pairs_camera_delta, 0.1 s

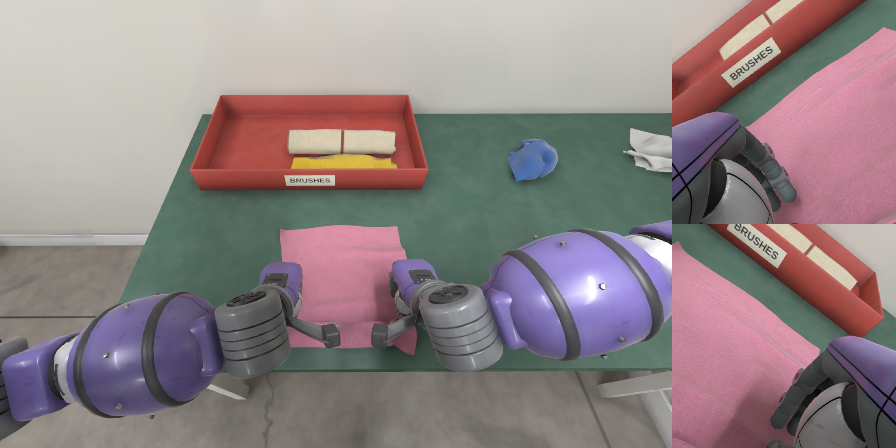R 114 138 530, 1 59 81, -3 -81 59, 11, tips 16 37 122, 21 61 124, 4 65 124, -12 68 122. L -75 142 527, 0 59 81, 3 81 -59, 19, tips 15 -31 123, 21 -65 124, 4 -65 125, -13 -67 122. Base. Head 0 54. Camera 549, 0 -59 -81

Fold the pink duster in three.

R: position x=+0 y=+9 z=+10 grip=+14 thumb thumb_x=-1 thumb_y=-10 thumb_z=+3 index index_x=+0 index_y=+5 index_z=+1 middle middle_x=+0 middle_y=+2 middle_z=+1 | L: position x=+0 y=+8 z=+10 grip=+6 thumb thumb_x=-1 thumb_y=+4 thumb_z=+1 index index_x=+0 index_y=-2 index_z=+1 middle middle_x=+0 middle_y=-1 middle_z=+0 ring ring_x=+0 ring_y=+0 ring_z=+0 | base forward=+0 left=+0 turn_left=+0.0 | head pan=-0.1 tilt=+0.0
